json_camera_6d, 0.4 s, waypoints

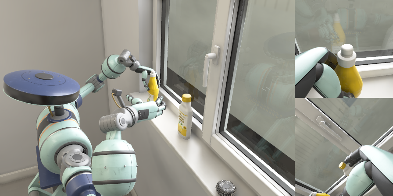R -8 2 943, -9 -33 94, 99 8 12, 96, tips 15 -12 123, 21 106 124, 4 106 125, -13 107 122. L 30 -60 1446, 28 96 -2, -85 24 -46, 44, tips 15 -16 124, 21 -74 125, 4 -76 125, -13 -75 122. Camera 1849, 0 -88 -48
{"right": {"position": [-0.008, 0.002, 0.943], "rotation": [0.120, -0.941, -0.317, 0.989, 0.085, 0.124], "gripper": 0.096, "thumb": [0.015, -0.012, 0.123], "index": [0.021, 0.106, 0.124], "middle": [0.004, 0.106, 0.125], "ring": [-0.013, 0.107, 0.122]}, "left": {"position": [0.030, -0.060, 1.446], "rotation": [0.436, -0.148, -0.888, -0.854, 0.244, -0.460], "gripper": 0.044, "thumb": [0.015, -0.016, 0.124], "index": [0.021, -0.074, 0.125], "middle": [0.004, -0.076, 0.125], "ring": [-0.013, -0.075, 0.122]}}

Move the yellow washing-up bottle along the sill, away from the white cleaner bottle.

{"right": {"position": [-0.008, 0.002, 0.943], "rotation": [0.119, -0.940, -0.318, 0.989, 0.084, 0.124], "gripper": 0.096, "thumb": [0.015, -0.012, 0.123], "index": [0.021, 0.106, 0.124], "middle": [0.004, 0.106, 0.125], "ring": [-0.013, 0.107, 0.122]}, "left": {"position": [0.030, -0.082, 1.436], "rotation": [0.434, -0.150, -0.888, -0.853, 0.247, -0.459], "gripper": 0.029, "thumb": [0.016, -0.041, 0.119], "index": [0.020, -0.060, 0.123], "middle": [0.004, -0.068, 0.123], "ring": [-0.013, -0.072, 0.121]}}
